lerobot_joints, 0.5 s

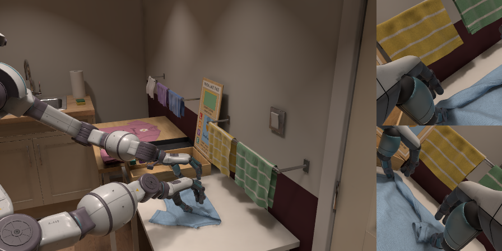R joints 69 41 -63 95 12 -32 43, 852 -110 847, 49 11 -87, 76 44 48, 32, tips 21 32 154, 30 84 155, 6 84 155. L joints 65 33 -57 93 -5 -50 66, 881 100 847, 50 -5 -87, -87 3 -50, 31, tips 21 -32 153, 30 -84 155, 6 -84 154. Torso joints 476. Base. Camera 693 -1214 1543, 12 94 -31, 99 -13 -1
{"right_j1.pos": 68.6, "right_j2.pos": 41.4, "right_j3.pos": -63.0, "right_j4.pos": 95.4, "right_j5.pos": 11.9, "right_j6.pos": -31.6, "right_j7.pos": 43.2, "right_grip.pos": 26, "right_thumb_x.pos": 21.2, "right_thumb_y.pos": 32.0, "right_thumb_z.pos": 153.7, "right_index_x.pos": 29.9, "right_index_y.pos": 84.1, "right_index_z.pos": 154.7, "right_middle_x.pos": 5.9, "right_middle_y.pos": 83.8, "right_middle_z.pos": 154.9, "left_j1.pos": 64.6, "left_j2.pos": 32.6, "left_j3.pos": -56.9, "left_j4.pos": 93.3, "left_j5.pos": -5.4, "left_j6.pos": -50.1, "left_j7.pos": 66.2, "left_grip.pos": 26, "left_thumb_x.pos": 21.2, "left_thumb_y.pos": -32.2, "left_thumb_z.pos": 153.5, "left_index_x.pos": 29.6, "left_index_y.pos": -83.9, "left_index_z.pos": 154.6, "left_middle_x.pos": 5.9, "left_middle_y.pos": -83.9, "left_middle_z.pos": 154.4, "t1.pos": 476.1, "forward.pos": 0.0, "left.pos": 0.0, "turn_left.pos": 0.0}

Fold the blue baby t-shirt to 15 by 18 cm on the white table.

{"right_j1.pos": 69.4, "right_j2.pos": 42.2, "right_j3.pos": -63.4, "right_j4.pos": 96.8, "right_j5.pos": 14.9, "right_j6.pos": -33.4, "right_j7.pos": 43.5, "right_grip.pos": 26, "right_thumb_x.pos": 21.1, "right_thumb_y.pos": 32.2, "right_thumb_z.pos": 153.7, "right_index_x.pos": 29.9, "right_index_y.pos": 84.6, "right_index_z.pos": 154.4, "right_middle_x.pos": 6.0, "right_middle_y.pos": 83.8, "right_middle_z.pos": 155.0, "left_j1.pos": 65.7, "left_j2.pos": 33.5, "left_j3.pos": -57.6, "left_j4.pos": 94.6, "left_j5.pos": -2.1, "left_j6.pos": -51.3, "left_j7.pos": 66.3, "left_grip.pos": 26, "left_thumb_x.pos": 21.1, "left_thumb_y.pos": -32.3, "left_thumb_z.pos": 153.5, "left_index_x.pos": 29.6, "left_index_y.pos": -83.7, "left_index_z.pos": 154.5, "left_middle_x.pos": 6.0, "left_middle_y.pos": -83.8, "left_middle_z.pos": 154.5, "t1.pos": 476.3, "forward.pos": 0.1, "left.pos": 0.0, "turn_left.pos": 0.0}
